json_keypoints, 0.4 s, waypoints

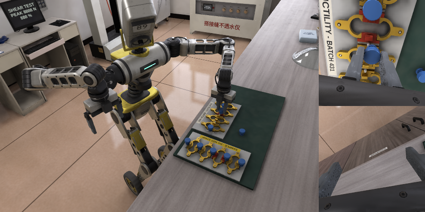R 292 -362 297, 0 0 -100, 0 100 0, 110. L 414 209 78, 0 1 -100, 99 17 1, 26. Base. Camera 934 -608 881, -61 48 -63, 66 74 -8
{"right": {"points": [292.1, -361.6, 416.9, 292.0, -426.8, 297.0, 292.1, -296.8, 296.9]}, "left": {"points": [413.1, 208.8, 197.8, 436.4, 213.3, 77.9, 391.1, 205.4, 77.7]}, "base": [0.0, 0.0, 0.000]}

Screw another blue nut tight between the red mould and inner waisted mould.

{"right": {"points": [292.2, -361.6, 417.0, 292.1, -426.8, 297.1, 292.3, -296.8, 296.8]}, "left": {"points": [407.8, 208.5, 193.6, 416.9, 210.6, 73.5, 397.3, 206.0, 73.6]}}
